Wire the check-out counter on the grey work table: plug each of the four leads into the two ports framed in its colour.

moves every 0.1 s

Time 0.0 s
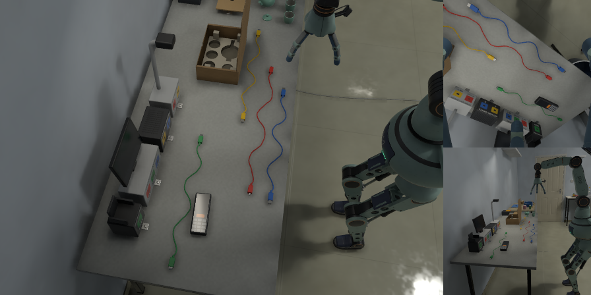C558 R570732476500600500491500400142t500418647i571541647m429541647e655665457

Rt500501500i499500500m501500500
R500499500t500512500i490494500m510494500
R500497500
R500497500t500511499i491495499m509495499
Rt500507499i491495499m509495499
Rt500506500i490495500m510495500
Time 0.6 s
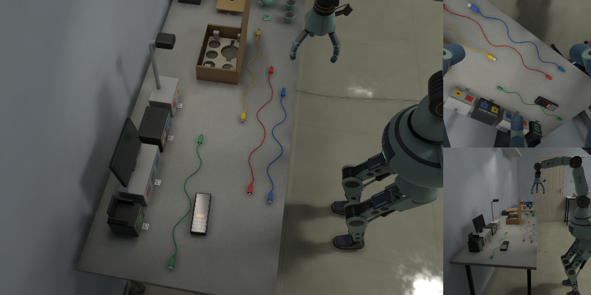C558 R570731476500600500491500400119t500432646i558534647m442534647e655665457

Rt500505500i490494500m510494500
Rt500506500i489494500m511494500
Rt500507500i490494500m510494500
Rt500508500i490494500m510494500
Rt500508500i490494500m510494500 B502501500
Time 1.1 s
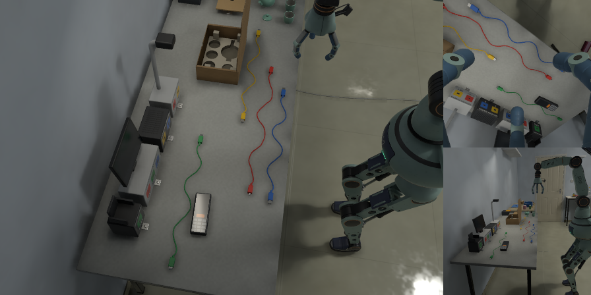C558 R570731476500600500491500400092t500441646i544526647m456526647e655665457

Rt500509500i490494500m510494500 B507506500
Rt500509500i490494500m510494500 B514512500
Rt500510500i490494500m510494500 B522519500
Rt500512500i490494500m510494500 B530525500
Rt500512500i489494500m511494500 B536529500
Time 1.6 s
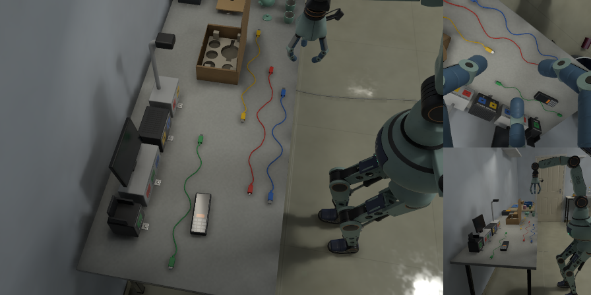C558 R563731471499600499491499400060t500455647i530517647m470517647e645665450

Rt500512500i494497500m506497500 B539531500
Rt500512500i495497500m505497500 B541533500
Rt500512500i497498500m503498500 B541535500
Rt500507497i488493495m512493495 B540533500
Rt500503500i498499500m502499500 B536530500
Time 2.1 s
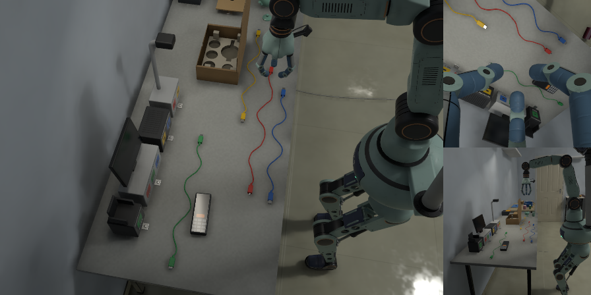C558 R536731453500600500491500400030t500475646i519511646m481511646e622665434

Rt500509497i489493495m511493495 B531526500
Rt500521491i478487486m522487486 B526521500
Rt500501500i500500501m500500501 B518515500
Rt500493504i511507505m489507505 B511509500
hold
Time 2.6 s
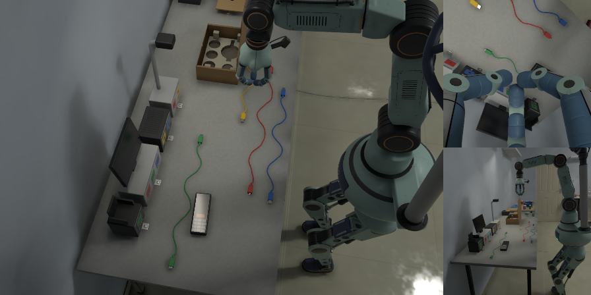C558 R523732444500600500491500400013t500482644i511506644m489506644e608665424

hold
hold
hold
hold
hold
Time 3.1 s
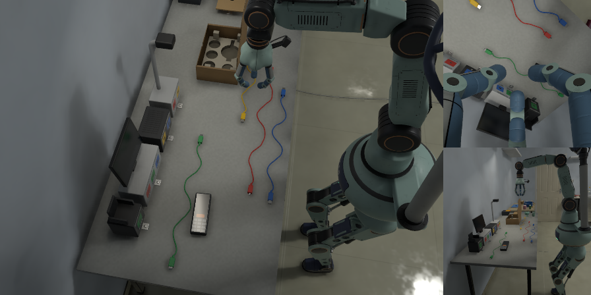C558 R523731444500600500491500400029t500477647i519512646m481512646e608665425

hold
hold
R499501499499501500500
R496505495498503500500
R493511490496506501500
R489518484493510501500
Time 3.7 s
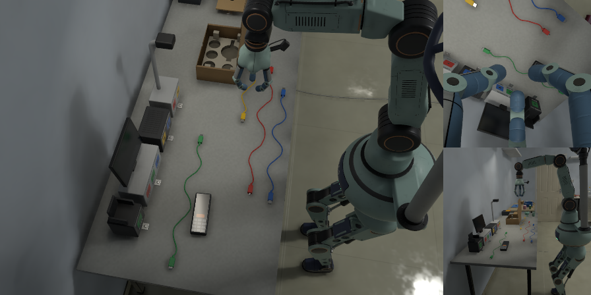C558 R522734442499600496486496401029t500477647i519512646m481512646e607665425

R484524479490515501500
R481528474487520501500
R479532469485524500500
R477536465482529498500
R475540463480534496500
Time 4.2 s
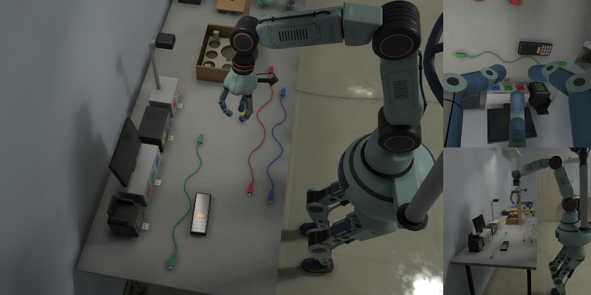C558 R511750426494596473448474418029t500477647i519512646m481512646e598668426

R474543462479539493500
R474545462478545489500
R473548463477550486500
R470552465476555484500
R469555470478558484500
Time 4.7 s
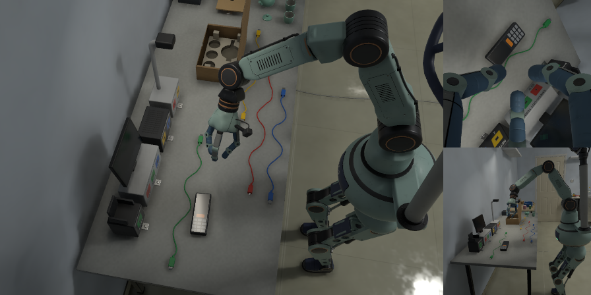C558 R496775405478582448404474500029t500477647i519512646m481512646e582676427

R470557478482558485500
R476559487487557486500
R486561498493557486500
R499560510500555486500
R508553520506550488500
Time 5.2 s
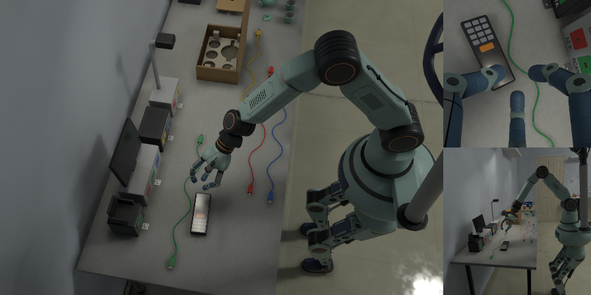C558 R485807401453583471452504588029t500477647i519512646m481512646e568686421

R509540529510546491500
R505527537513545494500
R501517542514544496500
R502509541514542498500
R506504538514541500500
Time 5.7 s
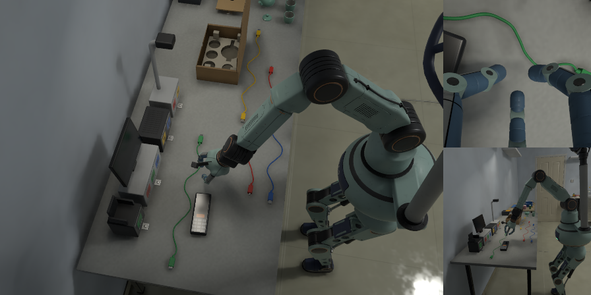C558 R488821422462588527532486594029t500477647i519512646m481512646e561695414

R511500532514537501500
R516497526514535500500
R519496519513531500500
R521495514513529500500
R521494510512525500500
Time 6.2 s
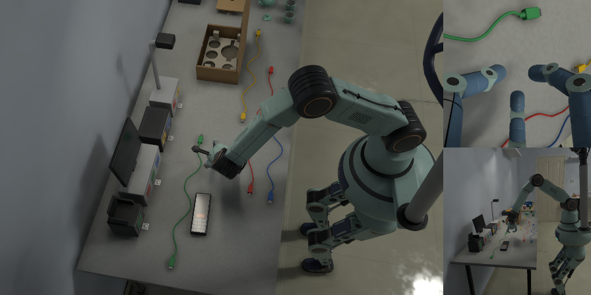C558 R498820436490578562580469552029t500477647i519512646m481512646e555702409

R519494506510520500500
R516494503508517500500
R514495501507514500500
R510496500505509500500
R507498500504506499500
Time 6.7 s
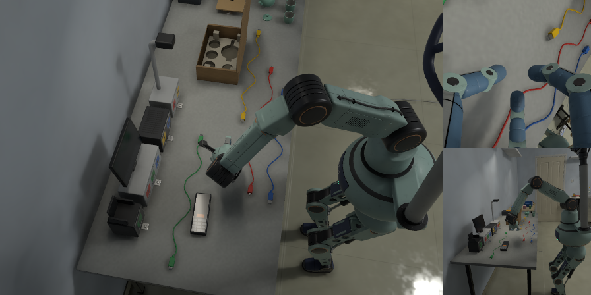C558 R507817438509568572591464522029t500477647i519512646m481512646e553706406

hold
hold
R498500501
R490502504
R480504508
